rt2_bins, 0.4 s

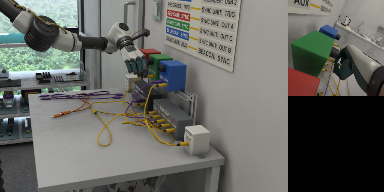R 269 -740 158, -6 -36 -93, -74 -61 28, 0, tips 15 39 106, 19 53 108, 7 44 68, -10 42 60, -22 40 55. Base. Camera -855 -1208 494, 88 36 -31, 39 -92 3

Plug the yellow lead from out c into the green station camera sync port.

0 134 124 130 128 128 128 255 128 131 126 128 126 126 128 128 128 128 128 128 129 128 127 128 128 128
